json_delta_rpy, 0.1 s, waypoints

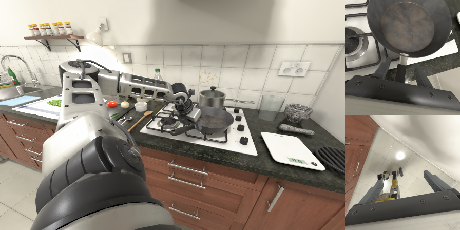R 389 -308 285, 0 0 -100, 0 -100 0, 110. L 403 507 101, 49 17 -86, 34 -94 0, 61. Camera 81 82 424, 40 79 -46, 89 -45 0

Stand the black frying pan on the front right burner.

{"right": {"position": {"x": -0.1, "y": -0.1, "z": 0.1}}, "left": {"position": {"x": -9.5, "y": -3.0, "z": 49.7}, "rotation": {"roll": 0.0, "pitch": 0.1, "yaw": 0.0}}}
